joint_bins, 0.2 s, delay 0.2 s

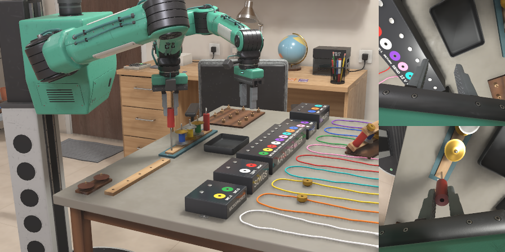R joints 109 21 -108 129 -82 71 -2, 350 -31 146, 0 0 -100, 96 26 0, 21. L joints 97 23 -100 89 98 -83 101, 596 61 154, 0 0 -100, -58 82 0, 48. Torso joints 588. Base. Camera 653 -1669 569, -14 95 -27, 99 14 -2

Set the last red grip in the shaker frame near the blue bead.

117 125 117 126 110 122 133 30 128 128 128 128 128 128 128 111 128 128 128 128
